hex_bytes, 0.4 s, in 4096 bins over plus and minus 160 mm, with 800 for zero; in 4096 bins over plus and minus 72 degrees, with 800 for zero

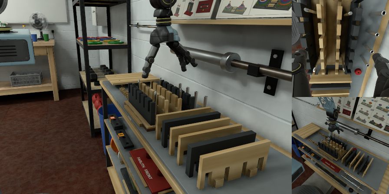R 83 187 883, 7 100 2, 92 -8 38, 152, tips 0 -91 177, 30 123 158, 0 89 179, -30 124 158. Camera 389, 0 33 94, 100 -1 0

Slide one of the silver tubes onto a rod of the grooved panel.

8B28A48297B47D16BA2958008A88038008008008007497FC800800800
